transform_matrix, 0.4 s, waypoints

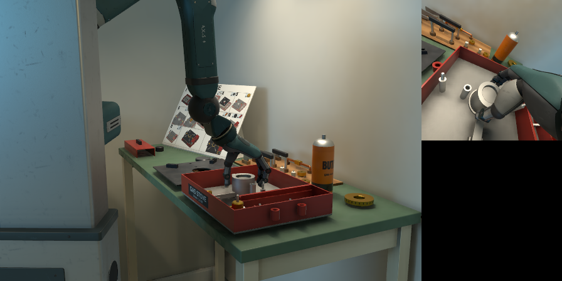R 270 -386 58, 19 5 -98, 18 -98 -2, 71, tips 16 4 125, 21 90 126, 4 90 126. Base. Camera -838 -355 383, 98 5 -19, 5 -100 -1
matrix: 0.965 0.183 0.187 0.270 0.176 -0.983 0.053 -0.386 0.194 -0.019 -0.981 0.058; gripper: 0.071; thumb: 0.016 0.004 0.125; index: 0.021 0.090 0.126; middle: 0.004 0.090 0.126
base: 0.000 0.000 0.000

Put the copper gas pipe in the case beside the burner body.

matrix: 0.966 0.183 0.182 0.264 0.178 -0.983 0.041 -0.388 0.186 -0.007 -0.983 0.093; index: 0.021 0.091 0.126; middle: 0.004 0.090 0.125
